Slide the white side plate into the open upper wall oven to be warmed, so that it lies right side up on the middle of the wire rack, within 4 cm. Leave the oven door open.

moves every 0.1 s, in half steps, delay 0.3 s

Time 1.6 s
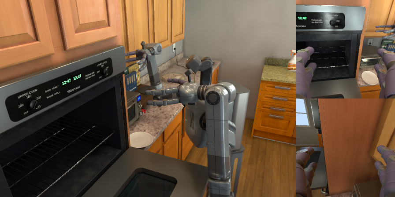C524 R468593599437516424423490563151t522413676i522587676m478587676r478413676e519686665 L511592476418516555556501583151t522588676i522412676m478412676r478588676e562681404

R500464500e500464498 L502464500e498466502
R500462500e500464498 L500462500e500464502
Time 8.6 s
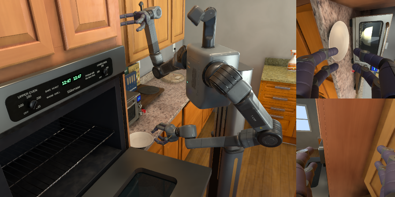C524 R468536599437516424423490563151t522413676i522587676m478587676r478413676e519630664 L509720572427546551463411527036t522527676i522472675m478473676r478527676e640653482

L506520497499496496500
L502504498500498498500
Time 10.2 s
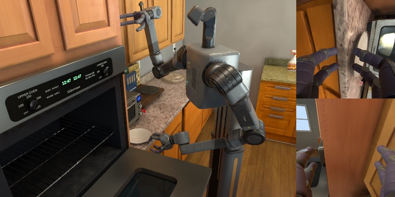C524 R468536599437516424423491563151t522413676i522587676m478587676r478413676e519630664 L497738580427550546458413526036t522527676i522472675m478473676r478527676e626662495

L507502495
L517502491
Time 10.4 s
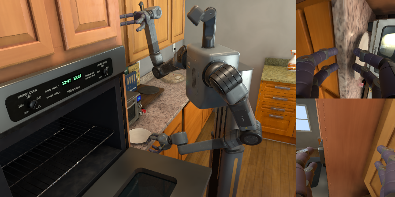C524 R468536599437516424423490563151t522413676i522587676m478587676r478413676e519630664 L495740581427550546458413526036t522527676i522472675m478473676r478527676e624663496

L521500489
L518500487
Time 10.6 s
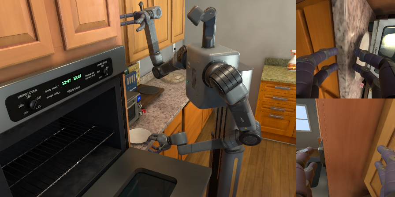C524 R468536599437516424423491563151t522413676i522587676m478587676r478413676e519630664 L496740581427550546458413527036t522527676i522472675m478473676r478527676e624663495

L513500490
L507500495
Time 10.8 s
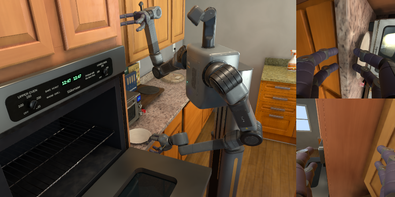C524 R468536599437516424423490563151t522413676i522587676m478587676r478413676e519630664 L498740579427550546457413527036t522527676i522472675m478473676r478527676e625663493

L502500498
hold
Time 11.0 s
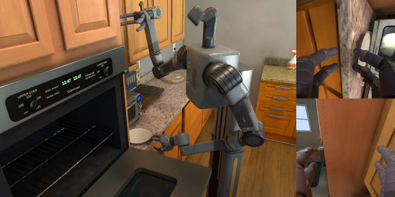C524 R468536599437516424423490563151t522413676i522587676m478587676r478413676e519630664 L500740578427550546458413527036t522527676i522472675m478473676r478527676e626663492

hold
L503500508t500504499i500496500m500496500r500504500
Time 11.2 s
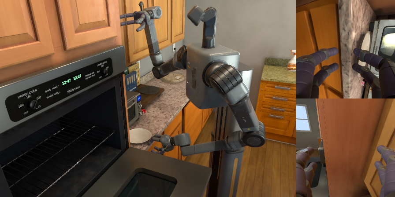C524 R468536599437516424423491563151t522413676i522587676m478587676r478413676e519630664 L500740578427550546458413527036t522527676i522472675m478473676r478527676e626662491

L506500513500504500500t500513499i500487500m500487500r500513500
L504502516t500520500i500480500m500480500r500520500
L498502516500506500500t500521500i500479500m500479500r500522500
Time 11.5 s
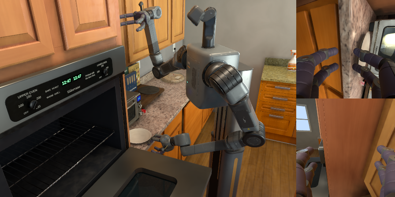C524 R468536599437516424423491563151t522413676i522587676m478587676r478413676e519630664 L500740579427550546458413527038t522528676i522472675m478472676r478528676e626662492

L490504524500508500500m500485500r500515500
L480508529498508500500t500506500
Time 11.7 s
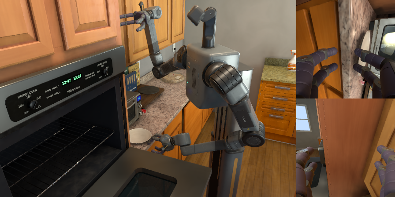C524 R468536599437516424423490563151t522413676i522587676m478587676r478413676e519630664 L500740580428550547458413527052t522536675i522465676m478465676r478535676e626663492

L473514533498508500500
L468516529
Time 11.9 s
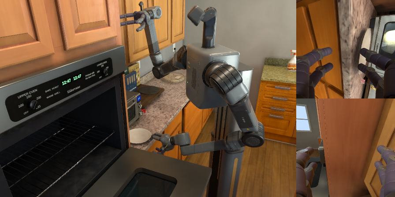C524 R468536599437516424423490563151t522413676i522587676m478587676r478413676e519630664 L500741582429550549459413528079t522550676i522451676m478452676r478549676e624664492

L475516520
L486512512
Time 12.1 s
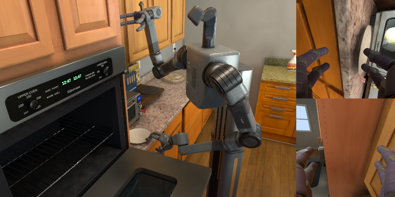C524 R468536599437516424423490563151t522413676i522587676m478587676r478413676e519630664 L498742586430550551460414530086t522553676i522448676m478447676r478553676e619666494

L500508502
L511504492
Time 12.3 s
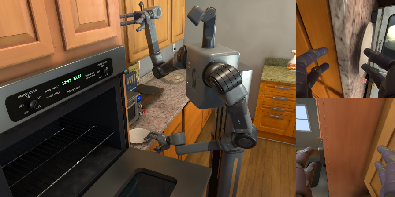C524 R468536599437516424423491563151t522413676i522587676m478587676r478413676e519630664 L494744589431550551460414531087t522553676i522447676m478447676r478553676e615667495

L522502483
L525500480
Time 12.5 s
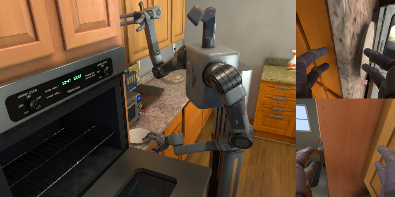C524 R467536599437516424423491563151t522413676i522587676m478587676r478413676e519630664 L493745590431550551460414531087t522553676i522447676m478447676r478553676e614668495

L527500480
L525500480
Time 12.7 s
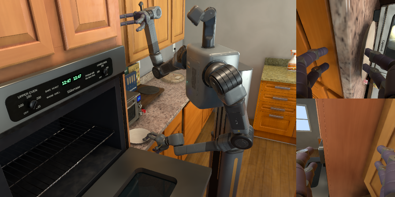C524 R468536599437516424423490563151t522413676i522587676m478587676r478413676e519630664 L495745588431550551460414531087t522553676i522447676m478447676r478553676e616668493

L525500480
L525500480r500499500
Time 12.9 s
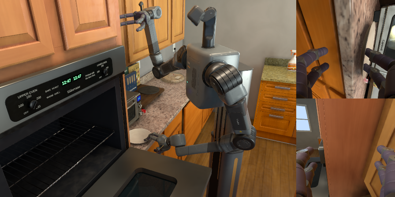C524 R468536599437516424423490563151t522413676i522587676m478587676r478413676e519630664 L498745586431550551460414531087t522554676i522447676m478447676r478554676e618667490

L524500482
L520500487
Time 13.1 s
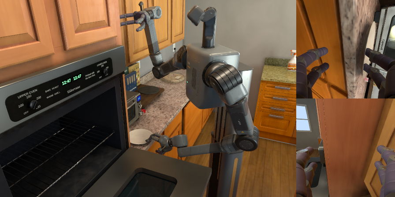C524 R468536599437516424423491563151t522413676i522587676m478587676r478413676e519630664 L501745584431550551460414531087t522554676i522447676m478447676r478554676e620666487

L511500492
hold
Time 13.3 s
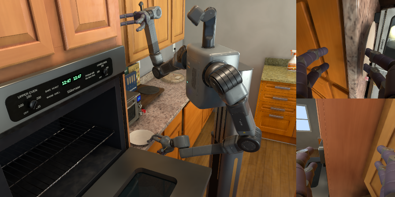C524 R468536599437516424423491563151t522413676i522587676m478587676r478413676e519630664 L503745582431551551460414531087t522554676i522447676m478447676r478554676e621666484

hold
hold
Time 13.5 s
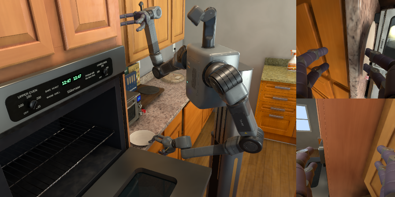C524 R468536599437516424423490563151t522413676i522587676m478587676r478413676e519630664 L505745581431550551460414531087t522554676i522447676m478447676r478554676e622665483

L499488504502500502500t500496500i500505500m500504500r500496500
L495476509505500503500t500488500i500512500m500512500r500488500
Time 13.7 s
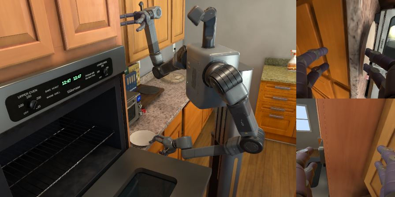C524 R468536599437516424423491563151t522413676i522587676m478587676r478413676e519630664 L505745581431550551460414531087t522554676i522447676m478447676r478554676e622666483

L492472511505498505500t500488500i500512500m500512500r500488500
L490472514505496507500t500488500i500512500m500512500r500488500
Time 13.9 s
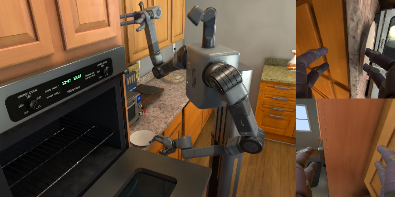C524 R468536599437516424423491563151t522413676i522587676m478587676r478413676e519630664 L505744581430550552461413530085t522553676i522448676m478447676r478553676e622666482

L484474517507496509500t500488500i500512500m500512500r500488500
L480480517507498509500t500488500i500512500m500512500r500488500
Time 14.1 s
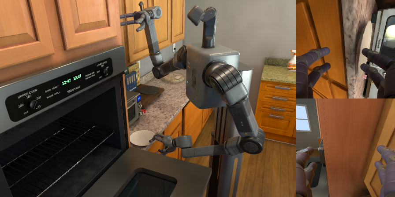C524 R468536599437516424423490563151t522413676i522587676m478587676r478413676e519630664 L504741583429547552462412528068t522543676i522457676m478456676r478545676e621666482

L482490513505498507500t500488500i500511500m500512500r500488500
L485496510505498505500t500495500i500510500m500511500r500489500
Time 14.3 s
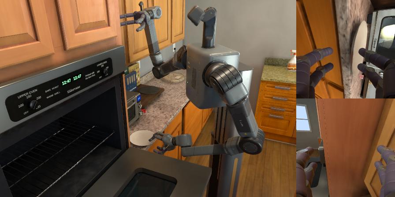C524 R468536599437516424423490563151t522413676i522587676m478587676r478413676e519630664 L501738585426543552465410525050t522534676i522465676m478464676r478536676e619667481

Lt500495500i500504500m500505500r500495500
Lt500499500i500501500m500501500r500499500
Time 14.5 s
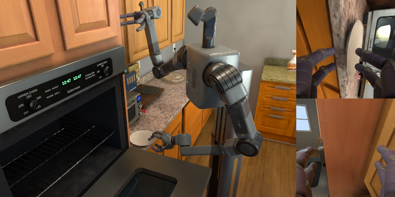C524 R468536599437516424423491563151t522413676i522587676m478587676r478413676e519630664 L500737586425540553467408523036t522527676i522472676m478471676r478529676e616668480

Lt500489497i500513496m500514495r500486495
Lt500498500i500502500m500502500r500497500
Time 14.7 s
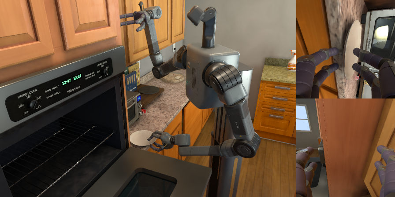C524 R467536599437516424423491563151t522413676i522587676m478587676r478413676e519630664 L499737587424539553468408522032t522526676i522475676m478475676r478526676e614669479

Lt500495499i500507498m500508498r500492498
L498498500t500499501i500500502m500500502r500500502
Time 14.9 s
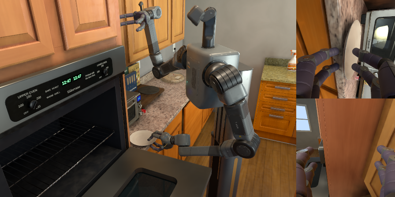C524 R468536599437516424423490563151t522413676i522587676m478587676r478413676e519630664 L499737587424539553468408522027t522523675i522477675m478477675r478523675e614669479

L498498500498498500500t500497501m500502502r500498502
Lt500498501i500501502m500501502r500499502
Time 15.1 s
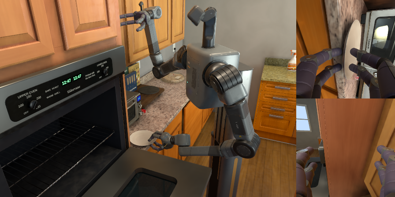C524 R468536599437516424423490563151t522413676i522587676m478587676r478413676e519630664 L499737587424539553468408522019t522520675i522481674m478482674r478518674e614669479

L500500500500500500500t500496500i500504500m500504500r500496500
Lt500495500i500505500m500506500r500494500
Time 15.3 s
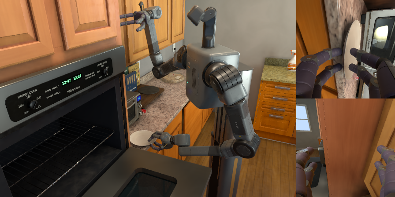C524 R468536599437516424423490563151t522413676i522587676m478587676r478413676e519630664 L499736587424539552468408522018t522518675i522481675m478482676r478518676e614669480

Li500505500m500506500r500494500
Lt500496500i500505500m500500499r500495500
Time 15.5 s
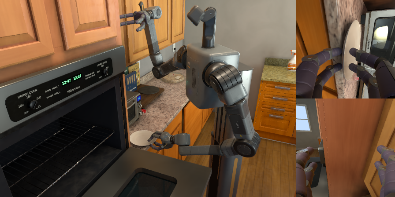C524 R468536599437516424423490563151t522413676i522587676m478587676r478413676e519630664 L499736587424539552468408522015t522517676i522483676m478484676r478517676e615669480

Lt500495500i500505500m500499499r500494500
Li500501499r500494499
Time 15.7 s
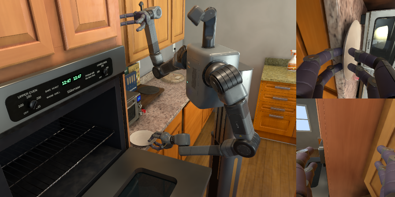C524 R468536599437516424423490563151t522413676i522587676m478587676r478413676e519630664 L499737587424539552468408522008t522513676i522486676m478487677r478512676e614669480

Lt500496500i500501499r500496500
Lt500495498i500512496m500509497r500491496
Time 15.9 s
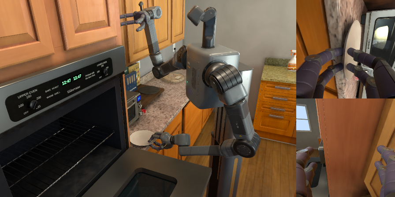C524 R468536599437516424423490563151t522413676i522587676m478587676r478413676e519630664 L499737587424539552468408522005t522511676i522486677m478486676r478510676e614669480

Lt500486492i500526488m500523489r500479488
Lt500479487i500538478m500535480r500467478
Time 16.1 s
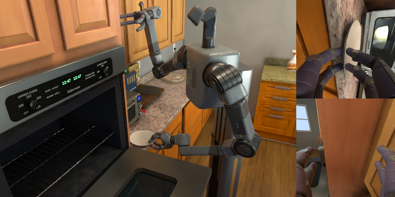C524 R468536599437516424423490563151t522413676i522587676m478587676r478413676e519630664 L499736587424539552468408522003t522508676i522485676m478485676r478507676e614669480

L500498500t500478486i500539476m500536479r500464476
Li500538477r500465477
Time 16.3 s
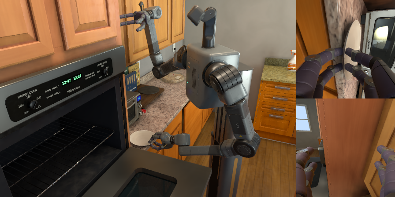C524 R468536599437516424423490563151t522413676i522587676m478587676r478413676e519630664 L499737587424539552467408522000t522505674i522488676m478488675r478505675e615669480

Lt500479487
L502498500
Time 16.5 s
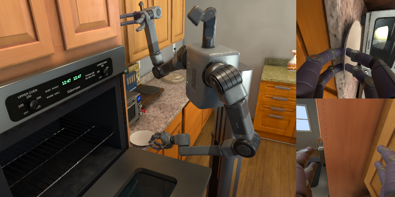C524 R468536599437516424423491563151t522413676i522587676m478587676r478413676e519630664 L499736587424539552468408522000t522505674i522489675m478489674r478505674e614669480

L504490497500500502500
L507482495501500504500
L513468492503500506500
